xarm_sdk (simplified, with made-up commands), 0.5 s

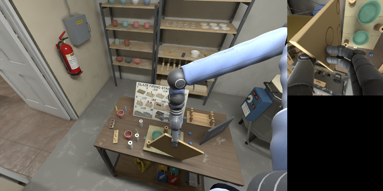R 434 -287 238, -32 0 -95, 82 -50 -28, 1, tips 0 -35 182, 15 -12 153, -15 -12 153. Base. Camera 138 -29 907, 71 -18 -69, -25 -97 0
arm.set_servo_cartesian([433.7, -287.1, 238.3, -163.7, 9.6, 61.1])
arm.set_gripper_position(3)
arm.move_thumb(0.0, -35.3, 182.2)
arm.move_index(15.2, -12.2, 152.7)
arm.move_middle(-15.2, -12.2, 153.2)
base.move(0.0, 0.0, 0.0)

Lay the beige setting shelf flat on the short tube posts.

arm.set_servo_cartesian([449.1, -256.7, 271.7, -168.2, 10.2, 43.4])
arm.set_gripper_position(0)
arm.move_thumb(0.0, -11.2, 175.8)
arm.move_index(15.2, -22.9, 143.1)
arm.move_middle(-15.2, -23.8, 142.8)
